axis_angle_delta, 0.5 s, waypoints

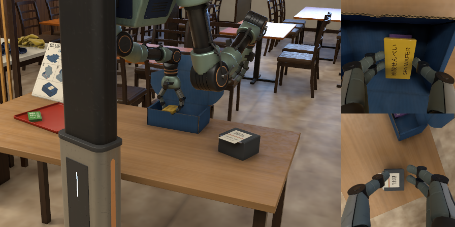R 447 -184 286, 9 35 -93, 100 -4 8, 33, tips 0 -26 146, 12 25 147, -12 25 147. L 512 156 75, -1 -6 -100, -28 96 -6, 52, tips 0 36 146, 12 -33 147, -12 -33 147. Base. Camera -994 -1011 715, 74 58 -33, 62 -78 3

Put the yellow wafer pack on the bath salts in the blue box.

right position: -0.1 0.0 0.0; gripper: 3.4; thumb: 0.0 0.0 0.0; index: 0.0 0.0 0.0; middle: 0.0 0.0 0.0
left position: 0.2 0.0 -4.5; rotation: 0.99 -0.15 0.07 3.5; gripper: 3.7; thumb: 0.0 -0.9 -0.1; index: 0.0 0.7 -0.1; middle: 0.0 0.7 -0.1
base: 0.0 0.0 0.0
